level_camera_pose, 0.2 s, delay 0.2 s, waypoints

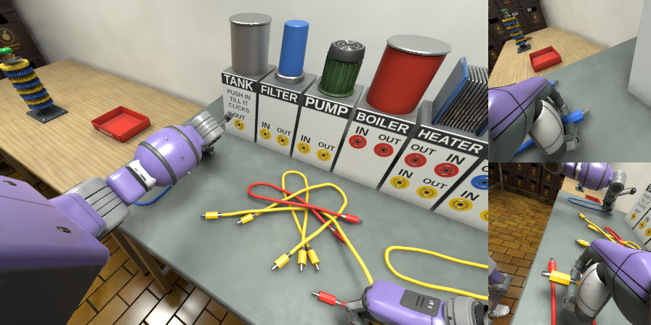R 197 465 74, -18 97 -16, -68 0 74, 0, tips 16 37 105, 19 55 106, 7 45 62, -10 43 56. L -128 513 586, 20 94 26, 79 0 -61, 3, tips 20 -33 106, 18 -58 108, 6 -45 63, -10 -43 56. Base. Head 32 44. Camera 512, 0 69 72, 100 0 0
R549616269482597484432500574000t500500500i500500500m500500500r500500500 L468628397520594526579500439003t500500500i500500500m500500500r500500500 B500500500 E500500

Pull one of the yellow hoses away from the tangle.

Rt505523483i506478482 L468628397519595526579501439007t501502500i500499500r500501500 B500501500
